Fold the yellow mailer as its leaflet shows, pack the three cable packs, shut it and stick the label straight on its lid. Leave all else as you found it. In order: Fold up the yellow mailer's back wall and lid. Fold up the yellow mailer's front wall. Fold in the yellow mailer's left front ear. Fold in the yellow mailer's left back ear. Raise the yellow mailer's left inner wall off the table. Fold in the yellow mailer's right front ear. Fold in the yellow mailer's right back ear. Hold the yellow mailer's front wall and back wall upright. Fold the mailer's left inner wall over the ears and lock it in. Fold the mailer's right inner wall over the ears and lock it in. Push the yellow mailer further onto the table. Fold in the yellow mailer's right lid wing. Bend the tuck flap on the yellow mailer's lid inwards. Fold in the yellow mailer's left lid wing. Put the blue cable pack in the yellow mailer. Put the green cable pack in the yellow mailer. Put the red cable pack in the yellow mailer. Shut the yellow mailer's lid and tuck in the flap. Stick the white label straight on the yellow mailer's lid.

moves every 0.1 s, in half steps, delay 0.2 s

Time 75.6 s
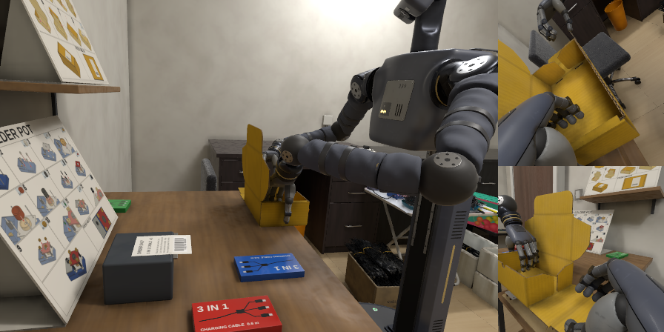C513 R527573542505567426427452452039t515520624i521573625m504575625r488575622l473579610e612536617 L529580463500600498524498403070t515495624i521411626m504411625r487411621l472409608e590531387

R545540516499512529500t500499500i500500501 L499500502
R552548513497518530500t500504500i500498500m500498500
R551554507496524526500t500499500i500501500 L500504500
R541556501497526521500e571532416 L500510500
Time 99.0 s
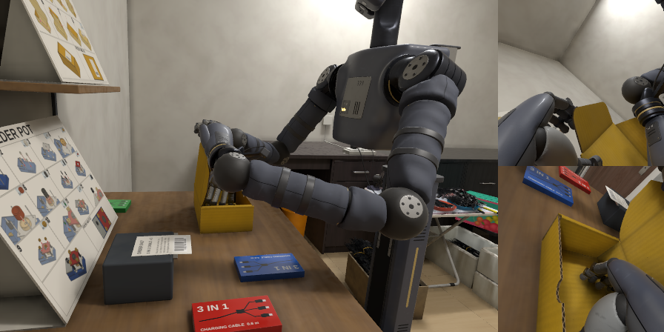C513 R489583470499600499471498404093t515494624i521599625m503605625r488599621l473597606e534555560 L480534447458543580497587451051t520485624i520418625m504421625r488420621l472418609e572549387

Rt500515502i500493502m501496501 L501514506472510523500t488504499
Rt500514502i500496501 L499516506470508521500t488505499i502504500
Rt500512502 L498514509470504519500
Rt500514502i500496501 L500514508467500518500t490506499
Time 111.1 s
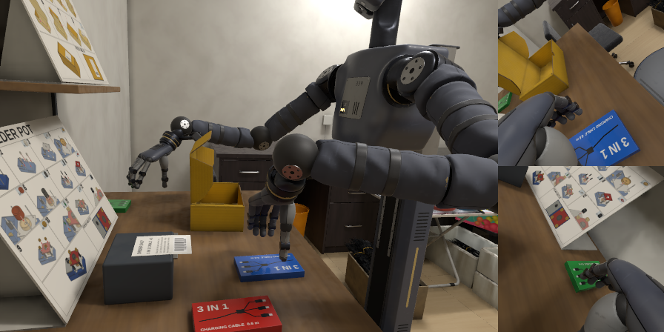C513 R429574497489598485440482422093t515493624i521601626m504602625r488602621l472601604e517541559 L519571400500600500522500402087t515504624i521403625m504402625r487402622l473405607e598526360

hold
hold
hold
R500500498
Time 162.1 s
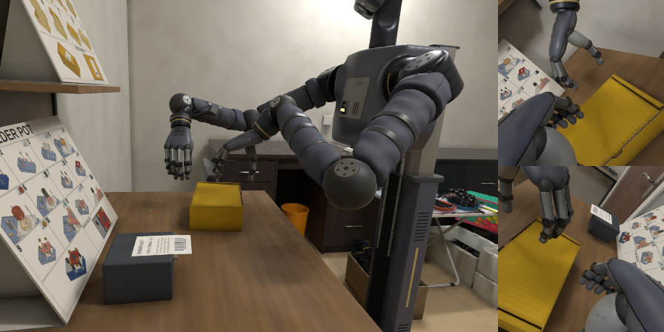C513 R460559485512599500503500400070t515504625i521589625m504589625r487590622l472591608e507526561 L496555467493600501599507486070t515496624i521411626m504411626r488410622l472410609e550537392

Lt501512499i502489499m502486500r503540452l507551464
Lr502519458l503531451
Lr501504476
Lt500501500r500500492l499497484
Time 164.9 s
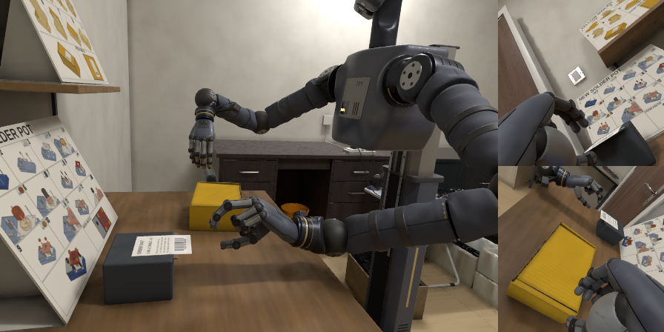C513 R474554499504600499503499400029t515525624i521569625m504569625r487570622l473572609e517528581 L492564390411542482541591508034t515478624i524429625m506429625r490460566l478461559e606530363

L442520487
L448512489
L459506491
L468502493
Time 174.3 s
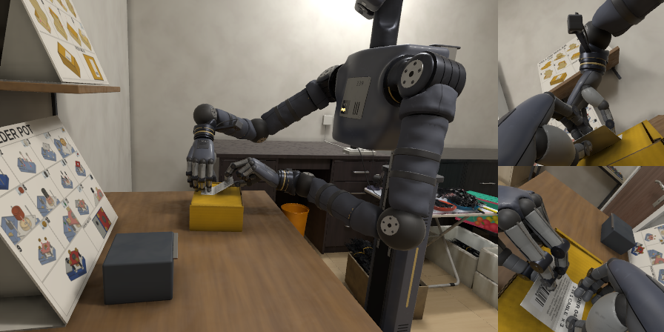C513 R476566475503600499503499400027t515524624i521565624m504568624r487570622l473572609e513534563 L492562476412547494546588509005t515463624i524443625m506442625r490457555l478458551e587565410

Ri500501500 Lt501508500r500501504l500501503
Rt500505499 Lt501505500i500499500
Rm500500501 Lt501502500r500500502l500500502
L500500500t501500500r500500502
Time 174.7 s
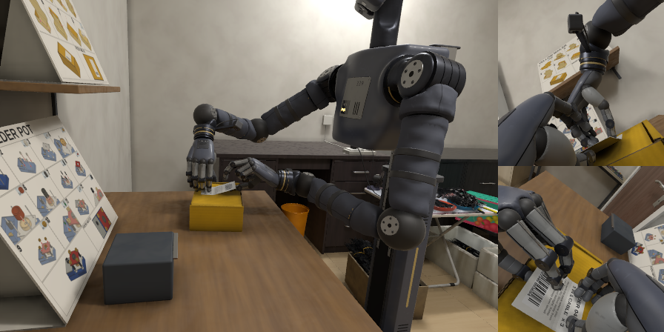C513 R476566475503600499503499400027t515524624i521565624m504568624r487570622l473572609e513534563 L492562476412547494546588509026t515476624i524436626m506435625r490460562l478461556e587565410

Rt500507499i500499500 Lt501498500m500499500r500500502
Rt500508499 L502500500t501497500r500500502l501500502
L502500500t501496500r500500502
L502500500
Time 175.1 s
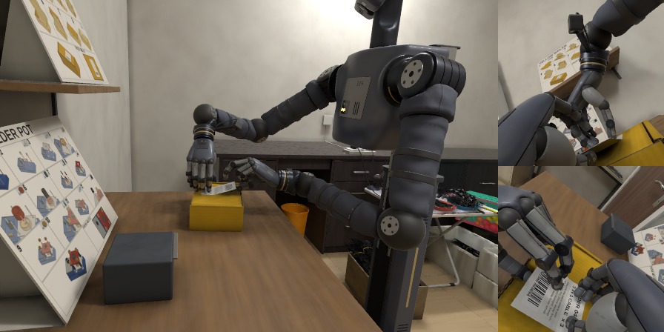C513 R476566475503600499503499400027t515525624i521566624m504567624r487570622l473572609e513534563 L492562476412547494546588509027t515477624i524435626m506435626r490460564l478461558e587565410

Rt500504499i500501500 L502500500t500497500
Rt500502500 L502500500t500497500
Rt500500501i500502501 Le495498495
Rm500502501 L500500500
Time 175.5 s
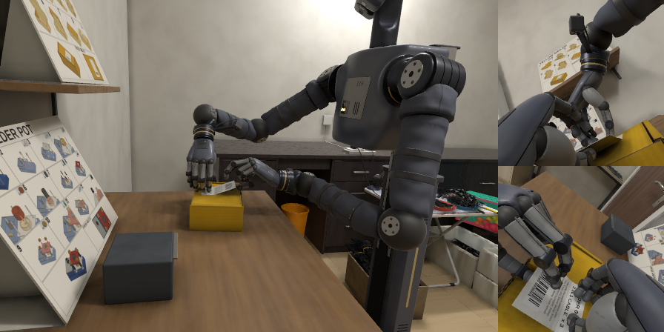C513 R476566475503600499504499400023t515528623i521565624m504567624r487570622l473572609e513535563 L493562476412547494546588509024t515474624i524435626m506435626r490460566l479461559e587565410

Rt500499501
Ri500501500
hold
Rt500498500
Ri500501500 L496502499
L495504497
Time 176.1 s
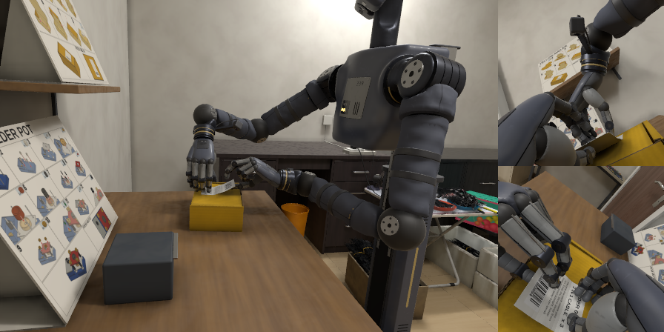C513 R476566475503600499503499400024t515528624i521568625m504567624r487570622l473572609e513535563 L493561476412547494546588509022t516471624i524435626m506434626r490460566l479461559e587565410

Rt500498501
Rt500500501i500499500
Rt500502500
hold
Rt500500501
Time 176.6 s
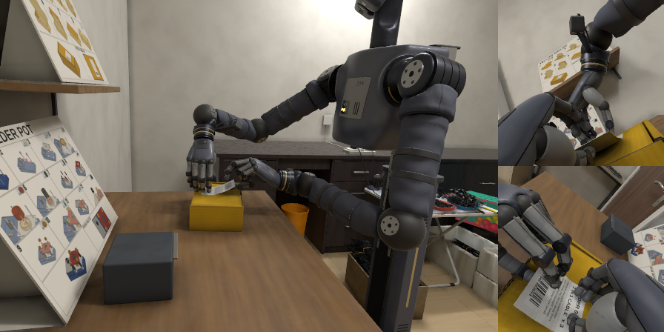C513 R476566475503600499503499400024t515528623i521568625m504567624r487570622l473572609e513535563 L493562475412547494546588509022t516471624i524435626m506434626r490460566l479461559e587565409

Rt500499501i500501500 L498500500
L500500500
Rt500498500 L502502500
L508504500
L518502500
L525502500
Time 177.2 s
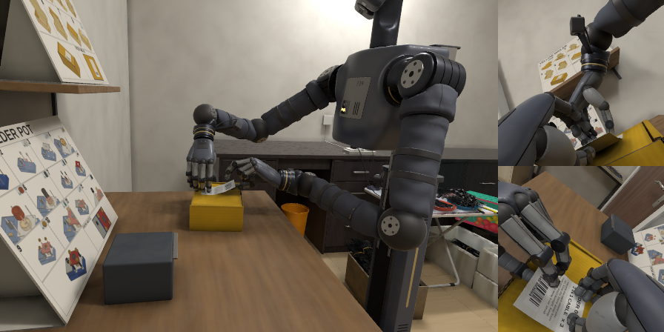C513 R476566475503600499503499400024t515528623i521568625m504567624r487570622l473572609e513535563 L494562476412547494546588509022t516471624i524435626m506434626r490460566l479461559e587565409

Rt500502500i500499500 L529504501
Rt500503500i500498500m500501501 L536506504499502496500
L544510504496504493500
L544524504494502491500
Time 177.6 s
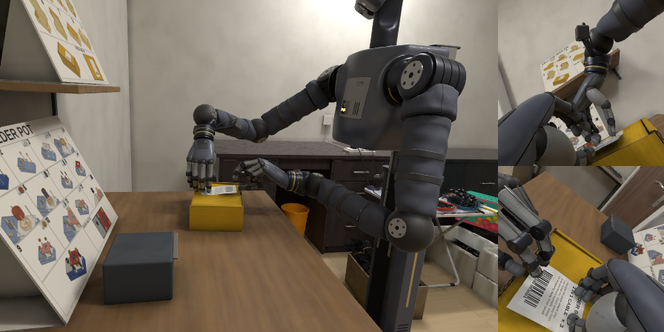C513 R476566475503600499503499400024t515528623i521568625m504567624r487570622l473572609e513535563 L500562476412547494547588509022t516471624i524435626m506434626r490460566l479461559e591566409

Rt500502500 L536540504492502492500
Rt500501500i500501500m500502501 L519552504494502493500
Rt500500501i500502500 L500560500e498500499
Rt500499501 L485550499
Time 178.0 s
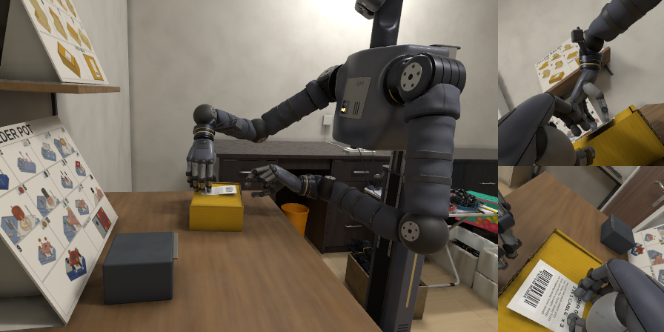C513 R476566475503600499503499400023t515528623i521566625m504567624r487570622l473572609e513535563 L510569477415552494552585504022t516471624i524435626m506434626r490460566l479461559e597566407

Rt500498501 L477526497
L479510499
Ri500501500
hold
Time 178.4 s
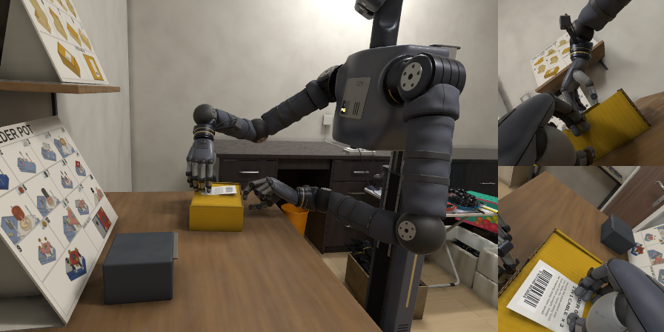C513 R476566475503600499503499400024t515528623i521568625m504567624r487570622l473572609e513535563 L507577477415553494552585504022t516471624i524435626m506434626r490460566l479461559e596566408

Li500499500
Lm501500500
R509520502t500497501e507504511
R526520504t500496501i500501500m500503501r500501500l500501500 Li500499500
R538520506t501494501i500503500m500504501r500502500l500502500
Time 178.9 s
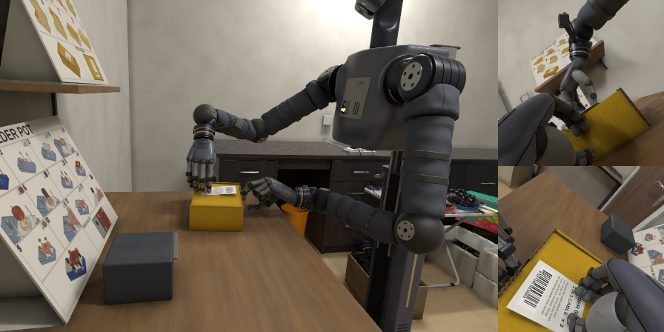C513 R476566475503600499503499400025t515528623i521569625m504567624r487570622l473572609e513535563 L506577477415553494553585504022t516471624i524435625m506435625r490460566l479461559e595566408

R543520507m500504501r500503500 Li500498500
R543520507t505493501i500503501m500504501l500502500 Lm500499500
R545522506499500496500t507493502m500503501
R545522506t509493502i501502501 Li500498501
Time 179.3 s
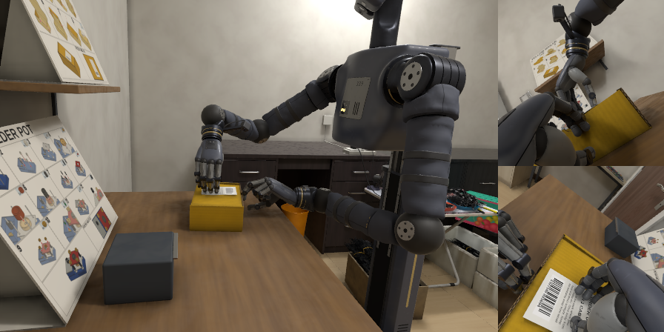C513 R483566475502600499503499400029t509526623i520570625m504571625r487572622l473573609e515535566 L506577477415553494553585504021t516472624i524435625m507435625r490460566l479461559e596566408

R543522507t510494502
R545522506t511495502i500499500
R545522506
R536522506t510496502 Lm499499500
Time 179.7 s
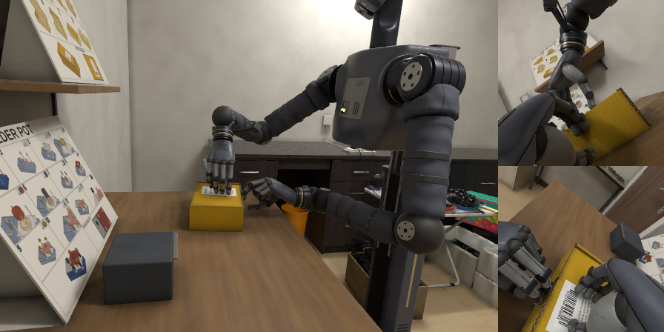C513 R491567475502600498503498400035t511522624i521573626m504572625r487573622l473574609e518537570 L507577477415553494553585504022t516472624i523435625m507435625r490460566l479461559e596566408

Rt510497501m499502501
hold
Li501498501m500499501
Rm500501500
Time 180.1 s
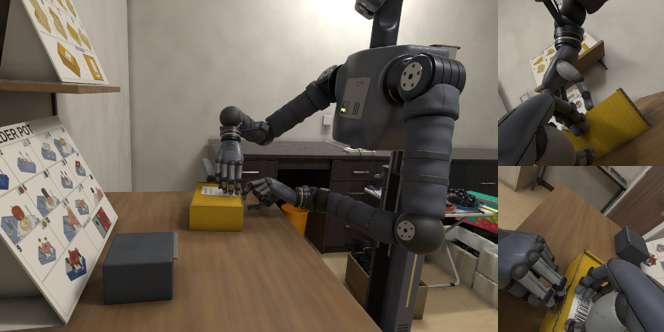C513 R496567476502600499503499400036t516520625i521572626m504572625r487573622l473574609e519538572 L507577477415553494553585504022t516472624i523435625m506435625r490460566l479461559e596566408

R503510505t506490500i500509500m501510500r500508500l500507500 L502496500t499509500i501488500m500489500
R501488504t505480499i500517500m501520500r500516500l500517499 L510488500t499517500i501478499m500479499
R499466504t503468498i500524500m501530499r501519501l500522497 L518480500t500524500i501468498m500475499
R499452504t496474498i500525499m500529499r500525500l499522493 L525474500t500527500i500463495m500475500
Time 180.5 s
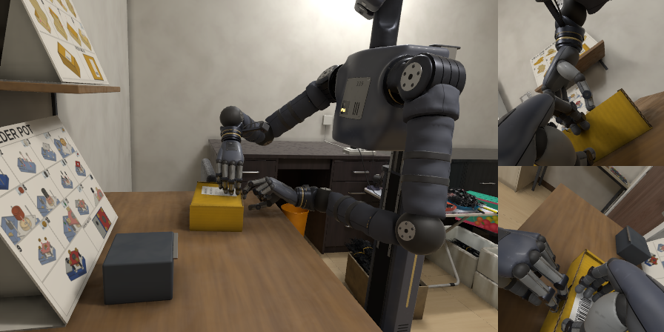C513 R497567476503600499503499400045t521516625i521576626m504577625r487577622l473578609e520538572 L507577477415553494553585504031t515475624i524430626m506429625r490460566l479461559e596566408

R496452519500500500500t493485498i500518498m500516499r500519499 L524464486t501522499i499471495m500478500
R488456544t494497499m500505500r500513499 L515446466t500517498i499489499
R482464564t496501500r500505499 L505434450i499502502
R480468572l500501499 L498434439502500500500e500472438
